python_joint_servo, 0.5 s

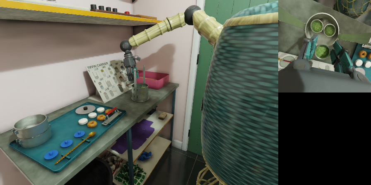R joints 134 50 30 97 -56 -78 29, 703 -427 172, -24 3 -97, 8 100 1, 50. Torso joints 609. Base. Camera 192 504 471, 42 -83 -37, -90 -44 -3
arm.servo_j([2.335, 0.865, 0.532, 1.687, -0.980, -1.357, 0.505])
arm.gripper.move(0.050)
torso.move(0.609)
base.move(0.000, 0.000, 0.000)

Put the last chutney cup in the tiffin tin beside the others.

arm.servo_j([2.390, 0.923, 0.488, 1.768, -1.024, -1.357, 0.514])
arm.gripper.move(0.046)
torso.move(0.610)
